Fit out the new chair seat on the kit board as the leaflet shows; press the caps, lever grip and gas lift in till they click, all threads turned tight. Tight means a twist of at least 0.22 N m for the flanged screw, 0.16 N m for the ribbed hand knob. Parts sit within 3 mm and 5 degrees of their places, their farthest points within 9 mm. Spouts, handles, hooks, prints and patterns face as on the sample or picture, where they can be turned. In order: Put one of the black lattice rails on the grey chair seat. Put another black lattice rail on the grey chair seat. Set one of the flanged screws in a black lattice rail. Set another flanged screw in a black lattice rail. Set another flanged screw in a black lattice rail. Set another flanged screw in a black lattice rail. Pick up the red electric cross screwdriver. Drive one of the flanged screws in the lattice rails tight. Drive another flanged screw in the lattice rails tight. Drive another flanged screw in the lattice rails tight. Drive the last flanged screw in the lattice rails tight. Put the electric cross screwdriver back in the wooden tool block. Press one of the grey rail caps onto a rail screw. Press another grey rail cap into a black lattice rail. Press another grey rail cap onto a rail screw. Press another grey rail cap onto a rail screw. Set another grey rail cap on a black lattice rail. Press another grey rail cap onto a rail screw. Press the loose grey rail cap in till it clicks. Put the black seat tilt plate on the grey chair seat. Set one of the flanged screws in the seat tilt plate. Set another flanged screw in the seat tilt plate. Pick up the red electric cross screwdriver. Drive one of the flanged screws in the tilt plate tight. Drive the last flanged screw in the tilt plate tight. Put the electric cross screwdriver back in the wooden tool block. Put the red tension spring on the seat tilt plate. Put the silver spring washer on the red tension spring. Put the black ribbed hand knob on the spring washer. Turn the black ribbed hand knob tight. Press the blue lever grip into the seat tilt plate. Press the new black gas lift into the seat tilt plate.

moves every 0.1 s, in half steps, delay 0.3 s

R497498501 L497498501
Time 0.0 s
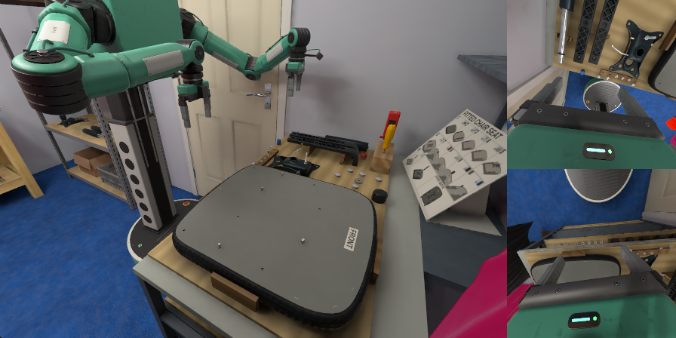C530 R452562451500600500542500591110e404515372 L548553520500600500457500409110e502536593

hold
R498500503
R496500510504500500500
R495502516509502501500e495516504
R493502519511502502500e492522505
R492504523512502503500e493528507
R492504528515502502500e492530509
R490504534518504502500e489534510
R490502539521504504500e486538510
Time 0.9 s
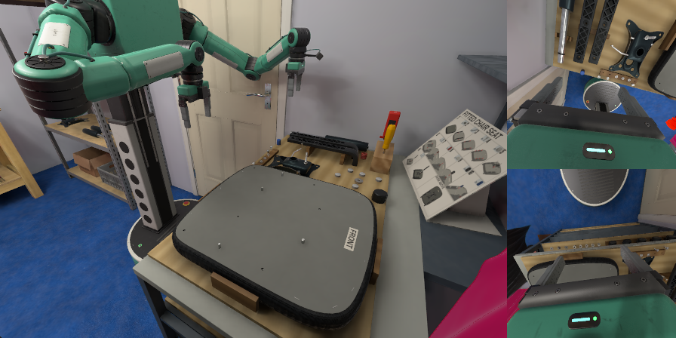C530 R452563454499600505543496590110e403518372 L548553520500600500457500409110e502536592

R488502542523506505500e483544513
R487500544526508504500e479548515
R487498544528508504500e473550516
R488496545530508505500e469552518
R487494546532510506500e466556524
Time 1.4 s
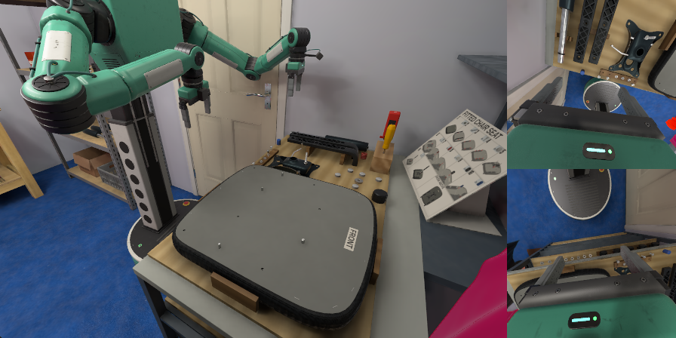C530 R450564462495597522546482587110e400527375 L548553520500600500457500409110e502536592

R487492546533512507500e462558526
R488490542535514508500e457558527
R490486539537516509500e451558528
R490484534537518509500e446558532
R492482528537520509500e440556535
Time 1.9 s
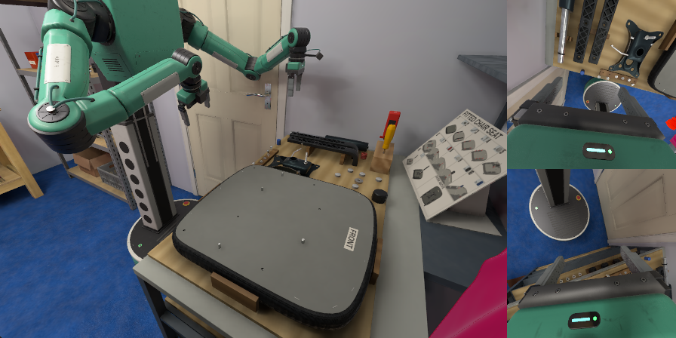C530 R447563474493587549555463575110e392541380 L548553520500600500457500409110e502536592

R493482522537522509500e436552538
R495484516537524509500e430550539
R497484508536526511500e427546541
R497484501537528512500e423542546
R498486492536530511500e418536547
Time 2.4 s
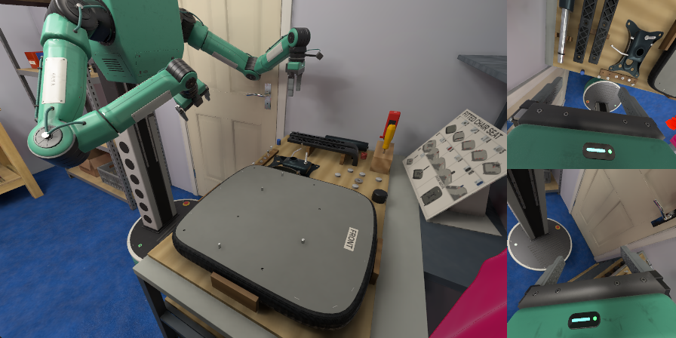C530 R445558482497566576570447548110e376556389 L548553520500600500457500409110e502536592

R496490483535532513500e416530546
R497494475532532513500e415522548
R495498466532532513500e414518550
R492502460529534514500e413510551
R488506455526534514500e411504550
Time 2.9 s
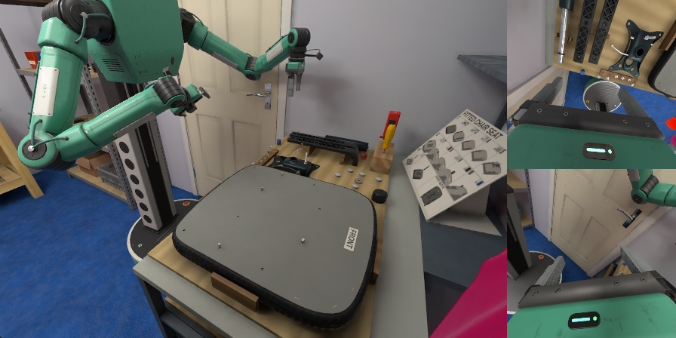C530 R445555481514538591584446510110e355566400 L548553520500600500457500409110e502536592

R486508451524536515500e414496550
R483514444524536515500e415490548
R478516441521534516500e417486545
R473518438519534515500e420480544
R469520437515534514500e423474543
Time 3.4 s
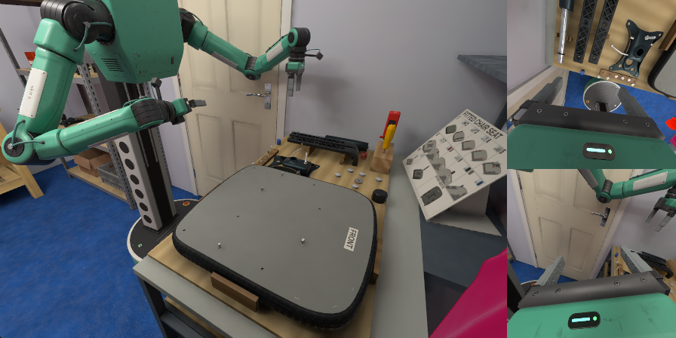C530 R444555471536519591587458474110e331568413 L548553520500600500457500409110e502536592

R466522438512532515500
R461522438512532515500
R459522438510530514500
R456520442508528514500e440460531
R457518444506528513500e446458525
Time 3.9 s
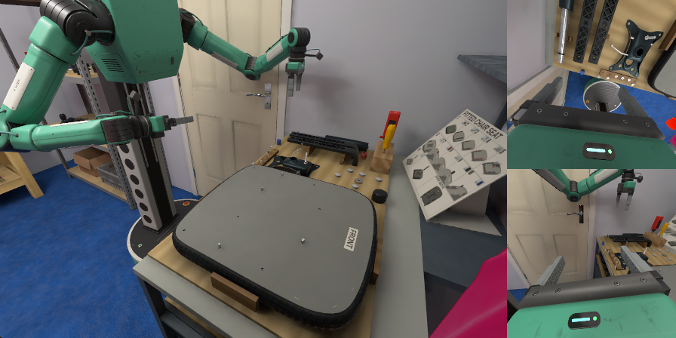C530 R436561453563511577577479440110e309561424 L548553520500600500457500409110e502536592

R456518446506526513500e452458524
R457516452504522512500e457462523
R458512454502520511500e461462520
R459510460501518510500e465464518
R463508465502516508500e470468517
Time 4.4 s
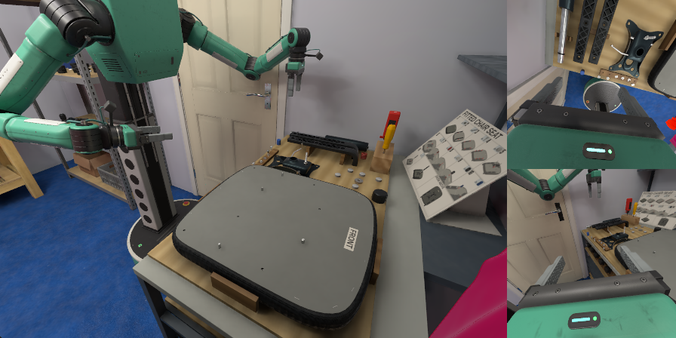C530 R425567437579516559560493420110e293551433 L548553520500600500457500409110e502536592

R467506470502514508500e475470513
R470504472500512507500e479474510
R474504477500510504500e483478508
R480502483500508504500
R485500490501506503500
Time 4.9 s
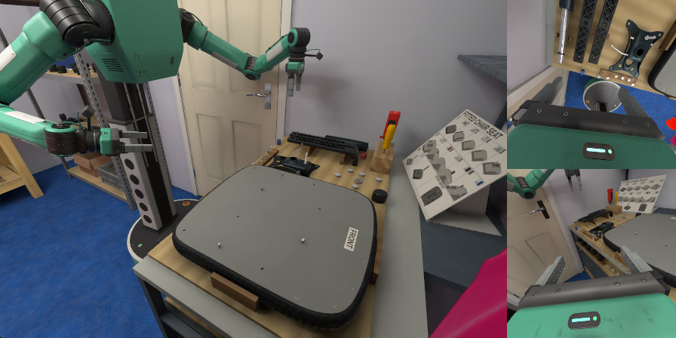C530 R416569427586521547548499412110e284541438 L548553520500600500457500409110e502536592

R492500495499504502500
hold
R497498501500500500500
hold
hold
